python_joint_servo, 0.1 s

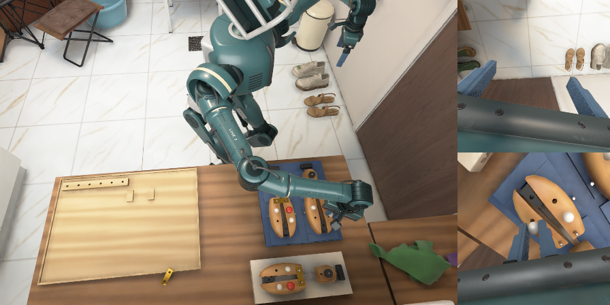R joints 88 34 -88 60 -91 91 106, 593 -268 853, -2 0 -100, -98 -18 1, 16. L joints 106 79 -81 127 -72 107 -106, 318 322 981, -1 0 -100, -39 92 0, 110. Torso joints 297. Base. Camera 419 -674 1756, -25 39 -89, 83 56 2
right.servo_j([1.533, 0.589, -1.536, 1.051, -1.596, 1.580, 1.856])
right.gripper.move(0.016)
left.servo_j([1.842, 1.385, -1.422, 2.219, -1.264, 1.870, -1.857])
left.gripper.move(0.110)
torso.move(0.297)
base.move(0.000, 0.000, 0.000)

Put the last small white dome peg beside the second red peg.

right.servo_j([1.528, 0.591, -1.536, 1.054, -1.599, 1.570, 1.859])
right.gripper.move(0.000)
